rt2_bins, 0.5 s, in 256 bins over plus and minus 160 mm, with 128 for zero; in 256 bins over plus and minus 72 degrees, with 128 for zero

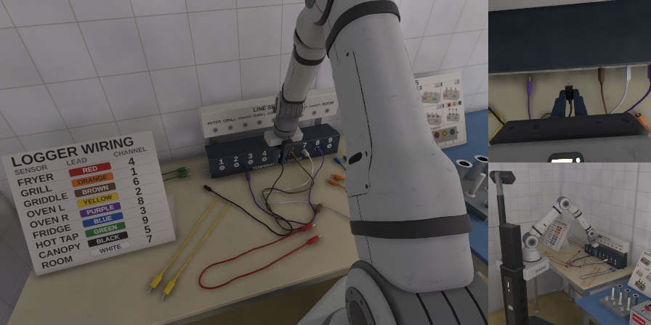R 559 -318 70, 23 -9 -97, -38 -93 -1, 14. Base. Camera 70 199 568, 65 -49 -58, -63 -78 -5

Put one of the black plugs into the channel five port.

0 126 118 115 128 129 125 255 128 128 128
